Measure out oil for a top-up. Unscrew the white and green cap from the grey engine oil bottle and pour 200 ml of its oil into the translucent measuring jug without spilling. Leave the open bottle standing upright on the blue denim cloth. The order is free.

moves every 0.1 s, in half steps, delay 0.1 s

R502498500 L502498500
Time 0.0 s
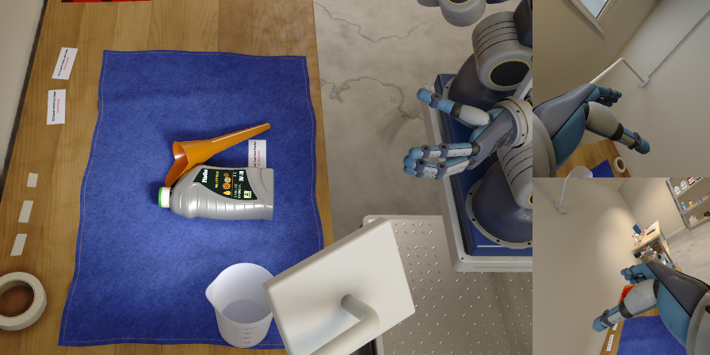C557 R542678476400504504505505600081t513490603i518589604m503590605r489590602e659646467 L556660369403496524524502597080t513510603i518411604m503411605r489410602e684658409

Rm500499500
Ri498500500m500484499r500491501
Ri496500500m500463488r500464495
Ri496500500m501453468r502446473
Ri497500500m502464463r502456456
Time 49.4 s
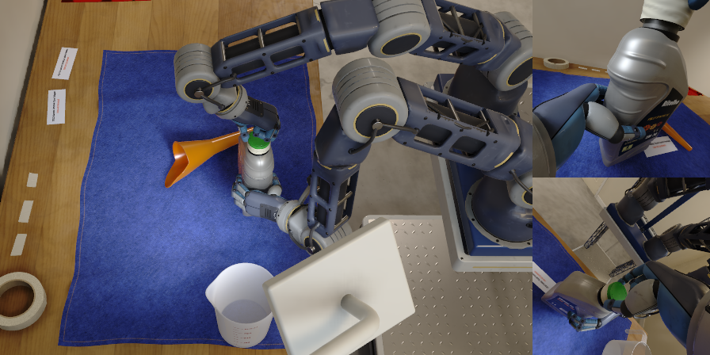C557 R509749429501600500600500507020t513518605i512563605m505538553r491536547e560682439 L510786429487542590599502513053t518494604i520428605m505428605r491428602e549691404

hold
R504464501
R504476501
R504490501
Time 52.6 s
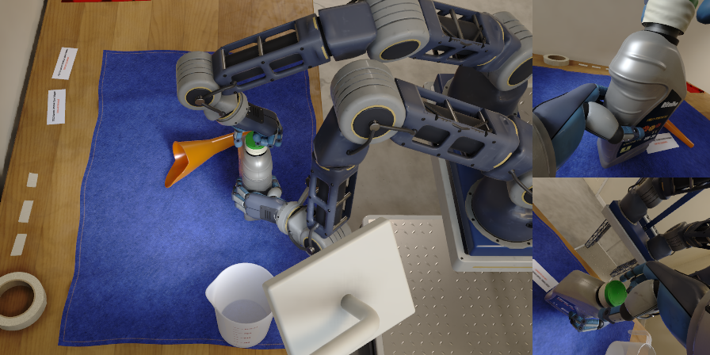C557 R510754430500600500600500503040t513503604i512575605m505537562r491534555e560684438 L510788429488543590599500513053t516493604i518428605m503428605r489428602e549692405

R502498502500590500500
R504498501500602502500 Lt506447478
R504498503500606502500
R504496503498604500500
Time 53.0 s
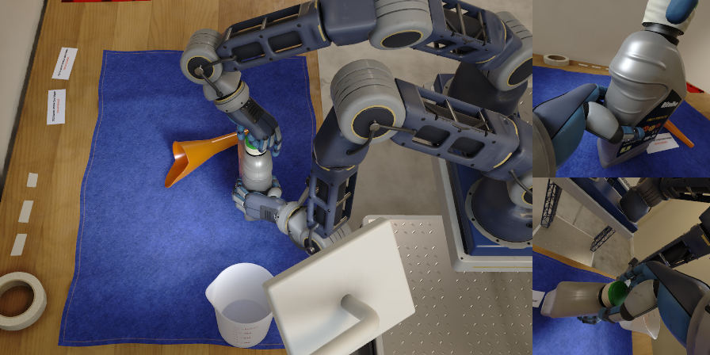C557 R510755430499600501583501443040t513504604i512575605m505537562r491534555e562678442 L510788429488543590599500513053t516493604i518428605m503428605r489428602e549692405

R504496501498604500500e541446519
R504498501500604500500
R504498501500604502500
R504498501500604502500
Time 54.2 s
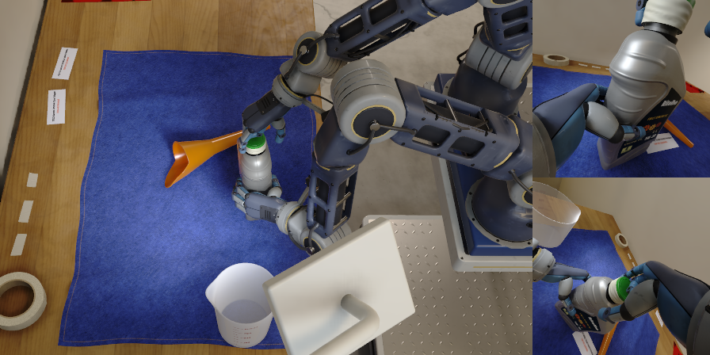C557 R511755430500600500407500462040t513504604i512575605m505537562r491534555e595654439 L510788429488543590599500513053t518494604i518428605m503428605r489429602e549692405

hold
hold
R498494500t500504500 Lt503447478
R494490501502500498500
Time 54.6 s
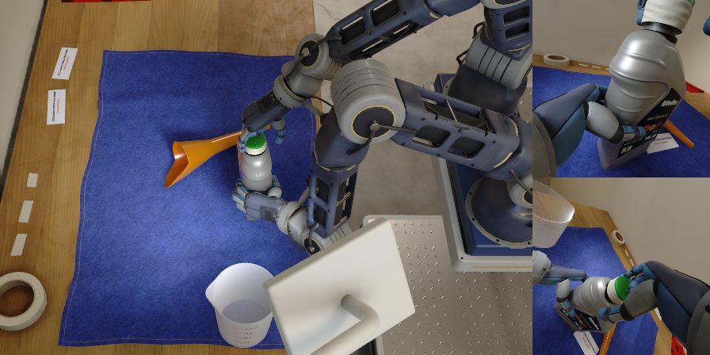C557 R511754430499600500405499468040t513504605i513575605m505537562r491534555e595654439 L510788429488543590599500513053t518494604i518428605m503428605r489429602e549692405

R496492501t500504500
R500496500500494498500t500504500
R502498500500472500500
R502498500500444500500t500503500
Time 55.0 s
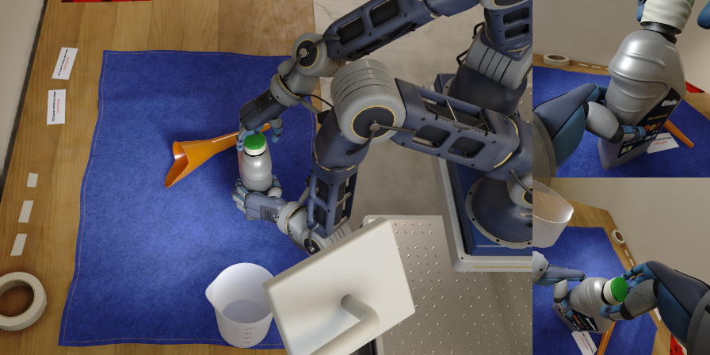C557 R509753430500600501406501467035t513508605i513575605m505537562r491534555e595654439 L510788429488543590599500513053t518494604i518428605m503428605r489429602e549692405

R500496502500420500500t500503500
R500498502498404500500t500503500
R502498502498398498500t500503500
R502498502500398498500t500503500
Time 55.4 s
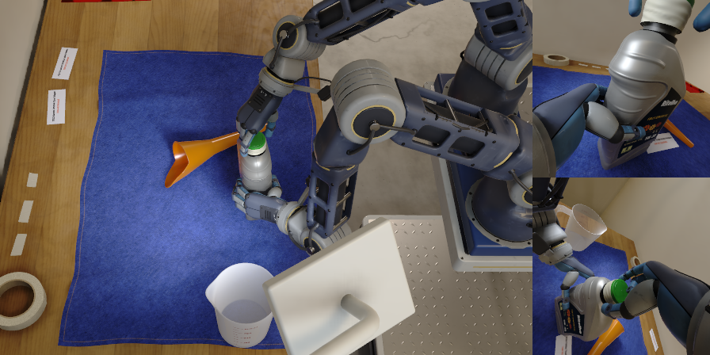C557 R509753430500600501437501422032t513512605i513575605m505537562r491534555e586656444 L510788429488543590599500513053t518494604i518428605m503428605r489429602e549692405

R500498500500398500500t500503500e433548503
R500498500498398498500t500503500
R502498500498398498500t500503500
R502496502498400498500t500501500i500497500 Lt502447478r501508499
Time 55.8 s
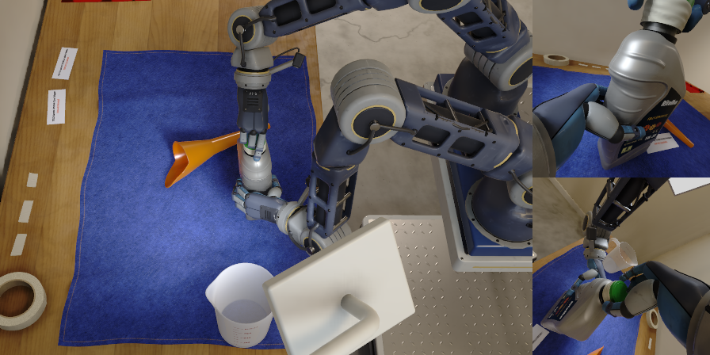C557 R509753430500600501500501400029t513514605i513575605m505537562r491534555e573665446 L510788429488543590599500513053t518494604i518428605m503428605r489429602e549692405

R502498500500414498500t500512498i500485500m500500499r500500499
R500498498500432500500t501524493i501473496m500500497r500500497
R500498498498460500500t502532488i503467491
R502498498m500500497
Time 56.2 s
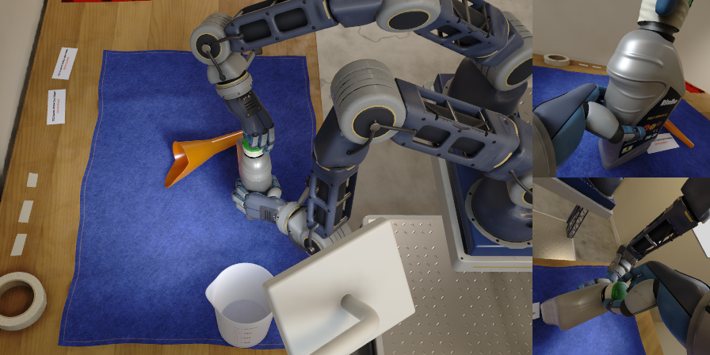C557 R509753431500600501568501427018t515520604i513565605m505537561r491534554e563675445 L510788429488543590599500513053t517493604i517428605m503428605r489429602e549692404

Rt502532486i505468488m500500497r500500498
Rt501533486i504467488r500500498
Ri506467488m500500497r500500498
Rr500500498
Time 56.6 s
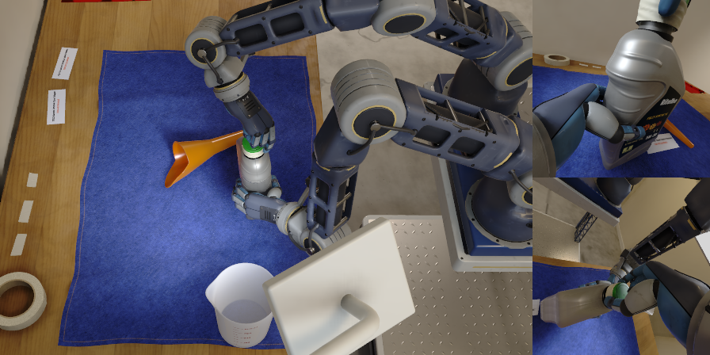C557 R509753430501600500572500431016t515522604i512564605m505537557r491534551e562676445 L510788429488543590599499513053t517493604i517428605m503428605r489429602e549692404

R502494498500498500500
R502490498500496500500m500500498r500501498
R502486498500494500500
R502484500500494500500
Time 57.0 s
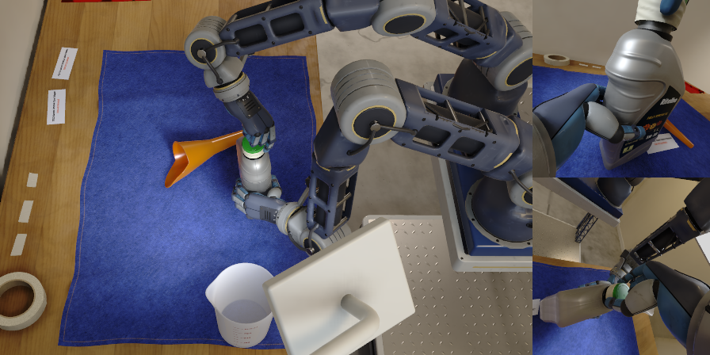C557 R509752430501600501573500432016t513522604i512563605m505537555r491534549e562676445 L510788429488542590599499513053t518493604i517428605m503428605r489429602e549692404

R502482498500494500500m500501499r500501499 Lt500447478i500532493
R502480498500494500500
R502498500500500500500 L502498500500500500500
R502502500500500500500
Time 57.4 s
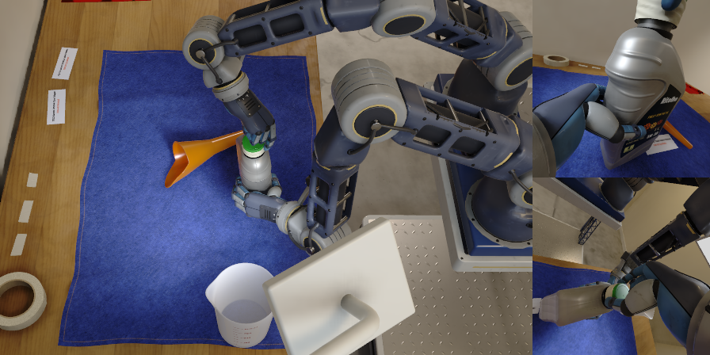C557 R509751430501600501576500435016t514522604i512563605m505538553r491535548e562676445 L510787429488542590599500513053t519493604i519428605m504428605r489429602e549691404

hold
hold
hold
hold
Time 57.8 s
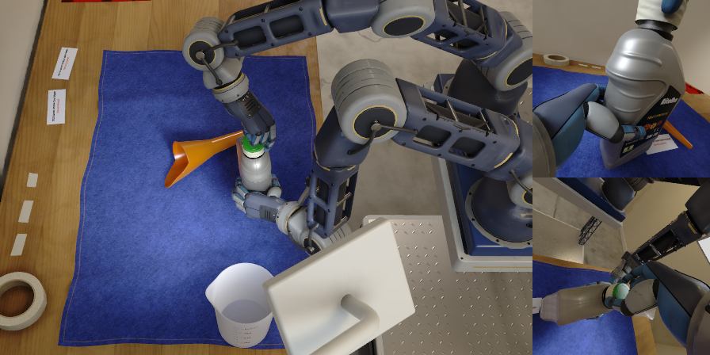C557 R509752430501600501576500435016t514522604i512563605m505538553r491535548e562677445 L510787429488542590599499513053t518493604i519428605m503428605r489429602e549691404

R502498500
Lt499447478
hold
hold
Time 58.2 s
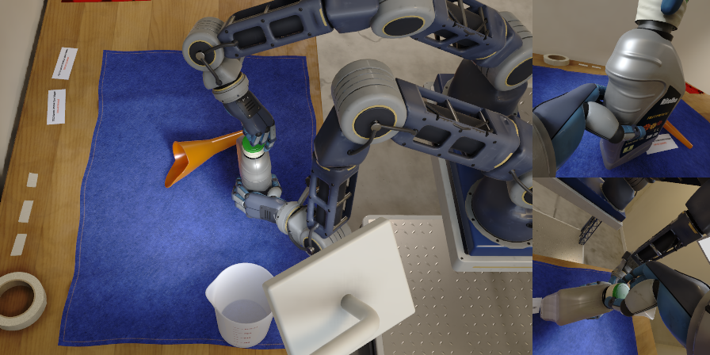C557 R509752430501600501576500435016t514522604i512563605m505538553r491535548e562677445 L510787429489542590599499513053t518493604i519428605m503428605r489429602e549691404

hold
Rt500518494i503483496
Rt499500500i500499500
Rt500498500i500502500
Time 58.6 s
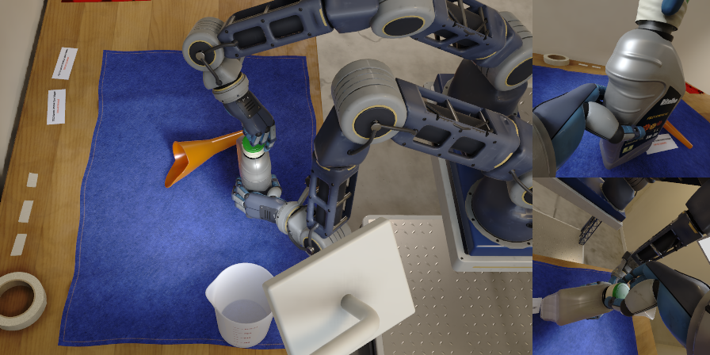C557 R509752430501600501576500435016t514522604i512564605m505538553r491535548e562677445 L510787429489542590599499513053t517493604i519428605m503428605r489429602e549691404

Rt500496500i500503500
Rt499487500i500509500m500499502r500499502
Rt498481499i500515499m500499505r500499504
Rt498481499i501512500m500498506r500499505
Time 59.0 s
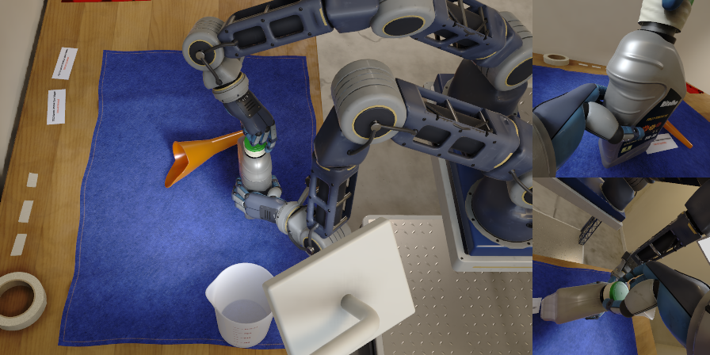C557 R509752430501600501576500435025t515516604i512569605m505538553r491535548e562677445 L510788429489542590599499513053t515493604i519428605m503428605r489428602e549691404

Rt499492500i501501500m500499506r500499505
Rt499500500m500500504r500500504
Rt500504500i500495500m500501503
Rt500503500 Lt507447478r501509499
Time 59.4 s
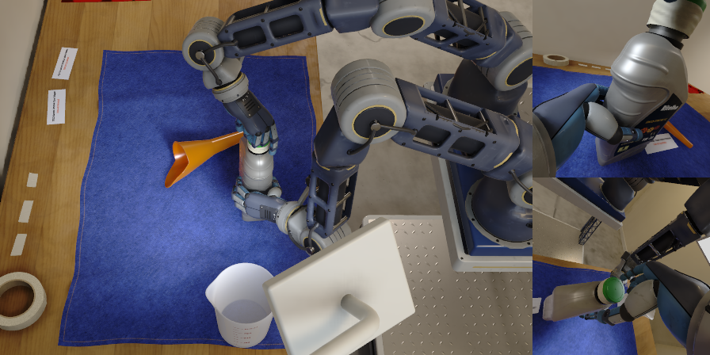C557 R509752430501600501576500435044t513500604i513578605m505536560r491534553e562677445 L510788429489542590599499513053t512493604i519428605m503427605r489427602e549691404

Rr500500501
R500502498
R499506496498498502500
R499508496496512501500
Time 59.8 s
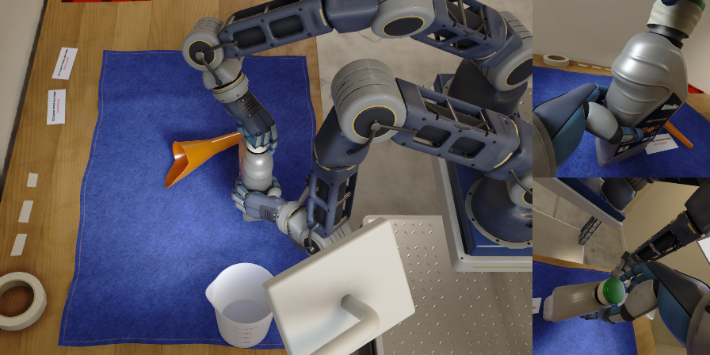C557 R508752430501600501576500435040t513503604i513575605m505537562r491534555e562677445 L510788429488542590599500513053t513493604i519428605m503427605r489427602e549691404

R500504498498538502500
R502498500500564502500 Lt507447478m500518496
R504496501500584500500
R504498503498594500500
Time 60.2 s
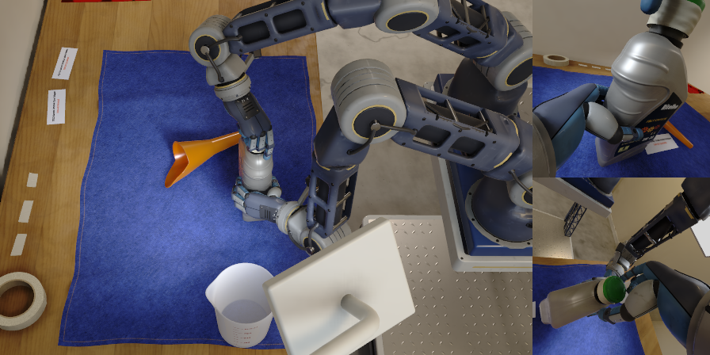C557 R508753429500600500557500418040t513504604i513575605m505537562r491534556e564673446 L510788429488542590599500513053t514493604i519428605m503427605r489427601e549691404

R504498501498598500500
R504496501500598500500
R504496501500596500500
R504498501500596500500
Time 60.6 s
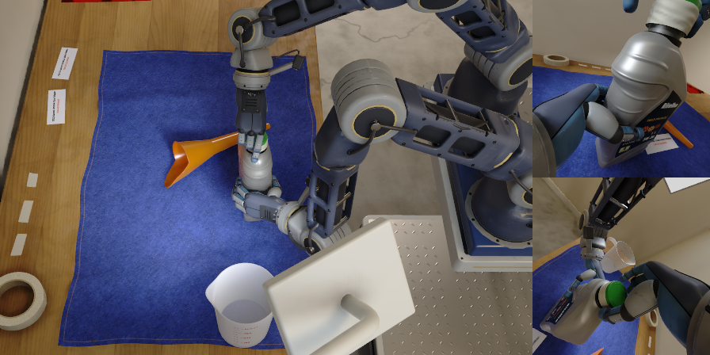C557 R508753429500600499488499401040t513504604i513575605m505537562r491534556e576663446 L510788429488542590599500513053t515493604i519428605m503427605r489427601e549691404

R504498499500598500500
R504498499502598500500 Lt506447478r500509500
R502498500502596500500
R502498500500588500500e545494463
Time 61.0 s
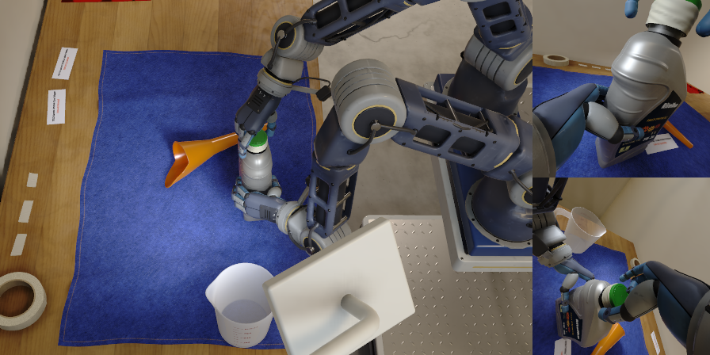C557 R509753429500600499424500435040t513504604i512575605m505537562r491534556e589655444 L510788429489542590599500513053t516493604i519428605m503427605r489427601e549691404

R502498498500576500500e539510435
R502498498502552500500
R500496498502524502500
hold
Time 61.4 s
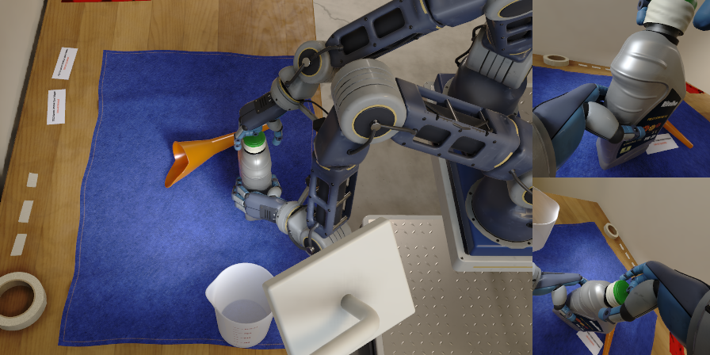C557 R509753429500600499401500484040t513504604i512575605m505537562r491534556e597656433 L510787429489542590599500513053t517493604i519428605m503428605r488428602e549691404

hold
hold
R501500504t500505500i500494500
R498500510502500498500
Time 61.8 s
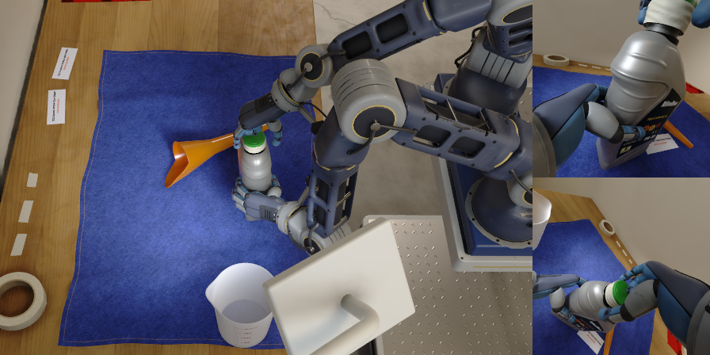C557 R509753429499600499401499487040t513504604i512575605m505537562r491534556e598656432 L510788429488543590599500513053t517493604i519428605m503428605r488428602e549691404

Rt500505500i500495500
Rt500504500i500495500
Rt500504500i500495500
Rt500504500i500495500
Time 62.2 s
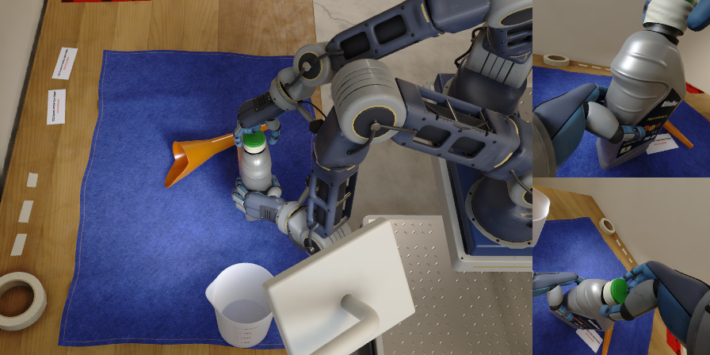C557 R508753430500600500401500487031t513509604i513568605m505537562r491534556e597657431 L510788429488543590599500513053t517493604i519428605m503428605r488428602e549691404

Rt500504500i500499500
Rt500504500i500501500
Rt500504500
Rt500504500
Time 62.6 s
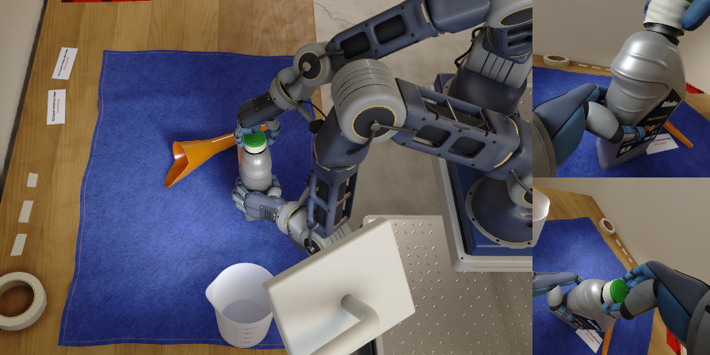C557 R508753430500600500401500487026t513514604i512566605m505537562r491534556e597657431 L510788429488542590599500513053t517493604i519428605m503428605r488428602e549691404

Rt500504500
Rt500504500i501494500
Rt501517496i502480496m500500498r500500498
Rt503529491i504469491m500500497
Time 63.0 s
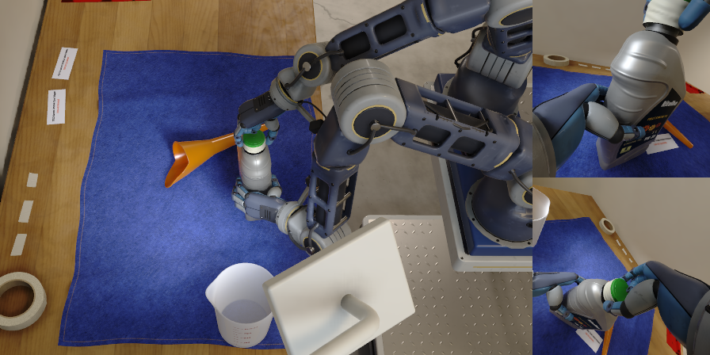C557 R508753430500600500401500487023t513516604i513567605m505537562r491534556e597657431 L510788429488543590599500513053t517493604i518428605m503428605r488428602e549691404

Rt503533488i504466488r500500497
Rt503534487i504466487m500500497
Ri502466487r500500498
R502500500500494500500m500500497r500500498
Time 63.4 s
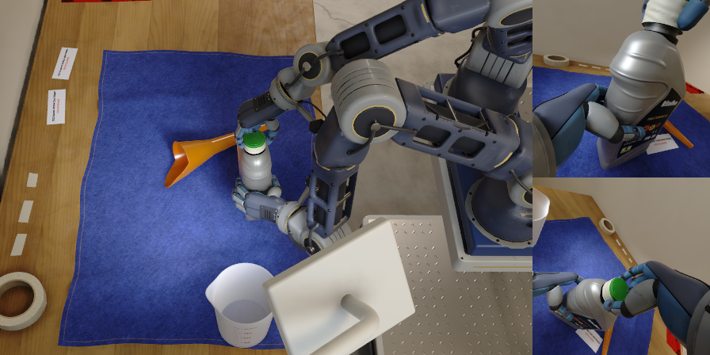C557 R508753430500600500401500487020t512518604i517564606m505537559r491534553e597657431 L510788429488542590599500513053t517493604i518428605m503428605r488428602e549691404

R504500503500472500500t507533487r500500498e482492534
R504498503498446500500
R502498502498422500500t508533487m500500498r500500498
R500496502500406500500
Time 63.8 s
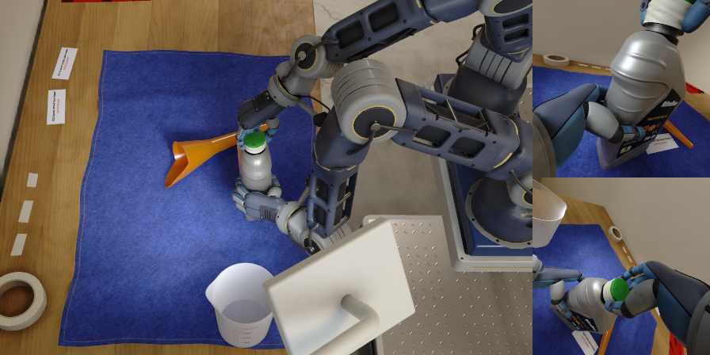C557 R508754431501600500406501467020t511518604i516564605m505537556r492534551e594655438 L510788429488543590599500513053t517493604i518428605m503428605r488428602e549692404

R500498502500398500500
R502498502500396500500t506534486m500501498r500501498
R502498502498398500500
R502498502498398500500e432546505
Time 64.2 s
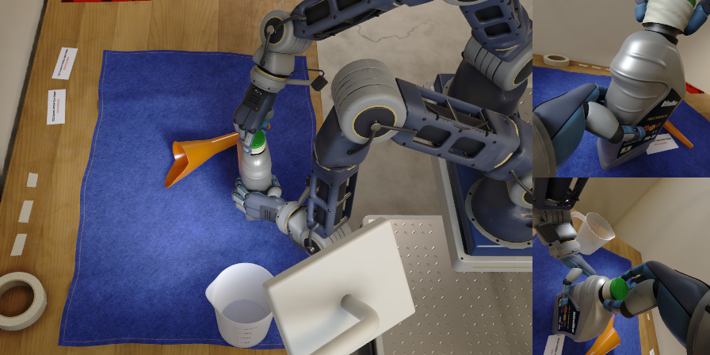C557 R508753431500600501452501412020t513518604i516564605m506537554r491534549e582659445 L510788429488542590599500513053t517493604i518428605m503428605r488428602e549691404

R502498500500398500500
R500498500500400498500t505534486r500501499
R500500500500400498500
R502500500500400500500
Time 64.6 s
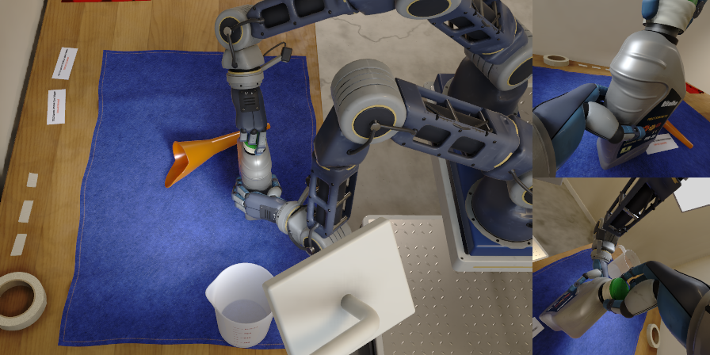C557 R508753431500600500527500404021t514518604i516564605m506538553r491535547e569669446 L510788429488542590599500513053t517493604i518428605m503428605r488428602e549691404

R502498498500400500500
R502498498500402498500
R502498498500414498500
R502498498500432500500 Lt503447478m502517496
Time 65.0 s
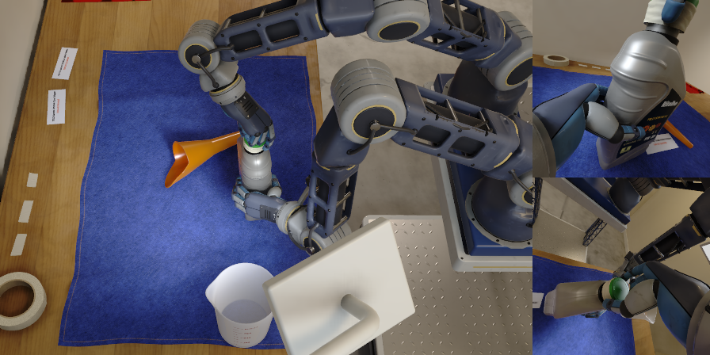C557 R507753431500600500586500448021t515518604i515564605m506538553r491536547e560680444 L510788429488543590599500513053t517493604i518428605m503428605r488428602e549691404

R502498500500462500500
R502500500500486500500
R502500500
hold
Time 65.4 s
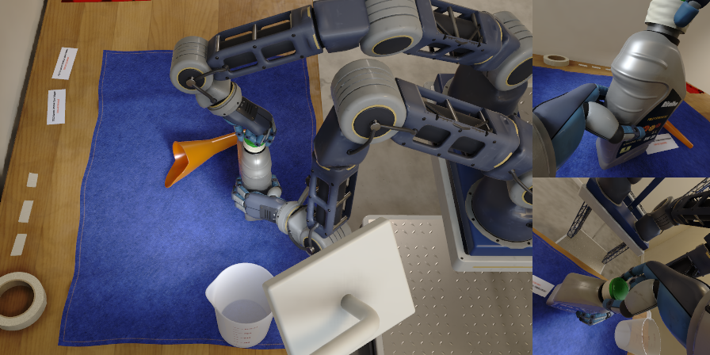C557 R507753431500600500598500479021t515518604i515564605m506538553r491536547e558684441 L510788429488543590599500513053t517493604i519428605m504428605r488428602e549691404

R502498500
R502494500
R502490500500498500500
R502486500500494500500
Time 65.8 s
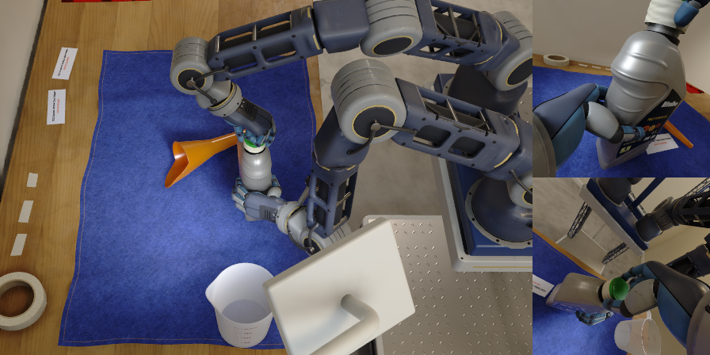C557 R507753431500600500598500479021t515518604i515564605m506538553r491536547e558684441 L510788429488543590599500513053t517493604i519428605m504428605r488428602e549691404

R502486500500494502500
R502488500500496502500
R502488502500496500500
R502486502500494500500t505534486i502466487
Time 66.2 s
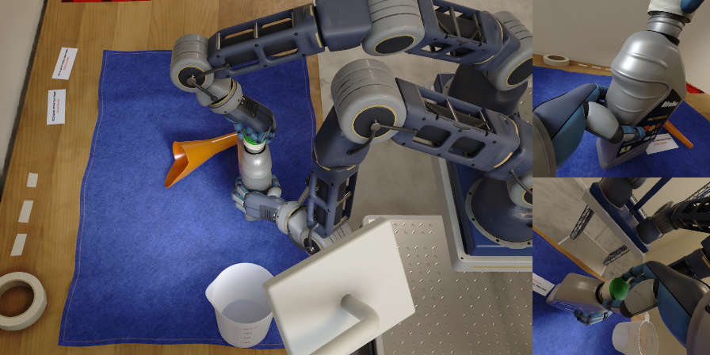C557 R507750431500600500598500483021t515518604i515564605m506538553r491536547e559683441 L510788429489543590599500513053t517493604i519428605m504428605r488428602e549691404

R502486500500494500500
R502486500500494500500
R502488500500494500500
R502488500500496500500
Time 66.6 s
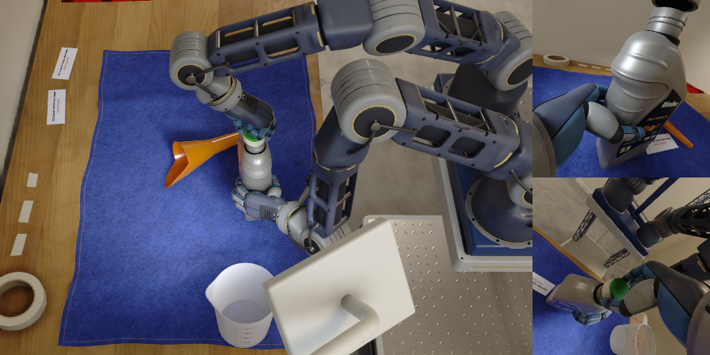C557 R507748431500600500599500487021t519518604i512564605m506538553r491536547e559683441 L510788429488543590599500513053t517493604i519428605m504428605r488428602e549691404

R502488500500496500500t499533486i506467488
R502488502500496500500
Rt497533487
hold
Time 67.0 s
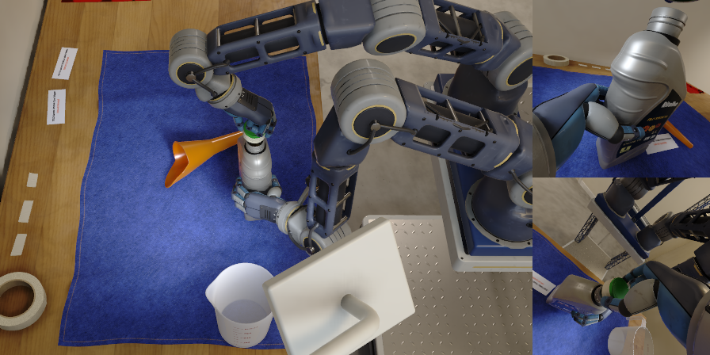C557 R507746431500600500600500490020t520518604i511564605m506538553r491536547e559683441 L510788429488543590599500513053t517493604i519428605m504428605r488428602e549691404

hold
L502498500
hold
Rt498533487i506466488
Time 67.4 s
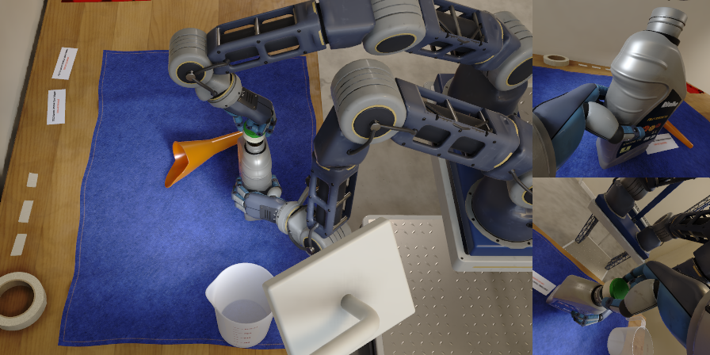C557 R507746431500600500600500490020t518518604i511564605m506538553r491536547e559683441 L510788429488543590599500513053t517493604i519428605m504428605r489428602e549691404

hold
R501498504500502500500 Lt502462490i498522497m500511498r501506500
R499500516500510500500 Lt500491500i500505500m500503500r500501500
R495502532500520500500 Lt500502500i500498500m500499500r500498500
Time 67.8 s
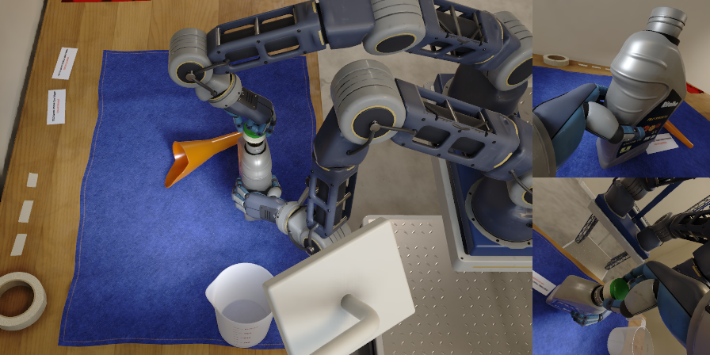C557 R507746431500600500599500490021t514518604i512565605m506538553r491536547e559683441 L510788429488542590599500513053t517494604i518428605m504428605r489428602e549692404

R490502549500528500500 Lt500503499i501496500m501496500r500496500
R488504563500534500500 Lt501506499i501493500m501493500r500493500
R485504566500538502500 Lt500517498i500487500m500483500r501486500
R485504566500540502500 L503496496t498520496m500486500r501489500
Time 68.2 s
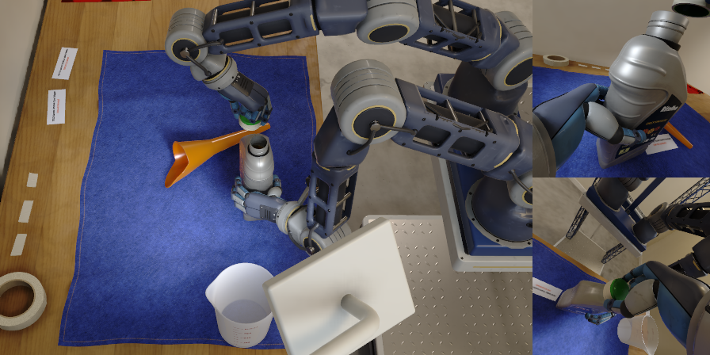C557 R505747441501600500596500471021t513518604i512565605m506538553r491536547e557682447 L510787429488542590599500513063t516499604i519423606m504424605r488424602e549691404

R485504566500538500500 L504486487t498511498i499492499r501492500
R485504566500538500500 L506472473t498501500r500495500
R485506566500538500500 L507458457t499496502r500497500
R487504567500538500500 L508448449
